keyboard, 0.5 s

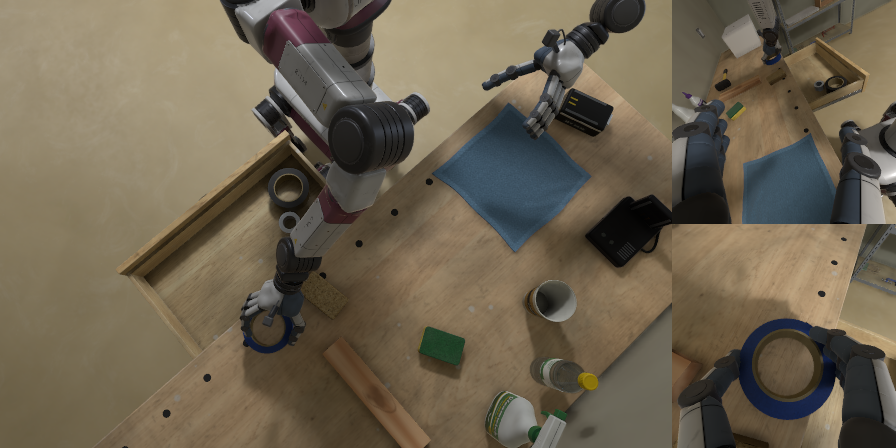R -162 1070 -20, -34 70 -63, -92 -13 36, 93, tips 0 -56 145, 23 37 147, 0 54 147, -23 62 146. L 340 871 422, -70 46 -55, -38 41 83, 126, tips 0 76 145, 23 -74 147, 0 -74 147, -23 -74 147. Camera 1306, -1 98 20, 100 1 0

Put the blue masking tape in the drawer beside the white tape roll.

R> a7 r3 w25 e3 x14 thumb 0 -7 1 index 0 5 0 middle 0 4 0 ring 0 -1 0
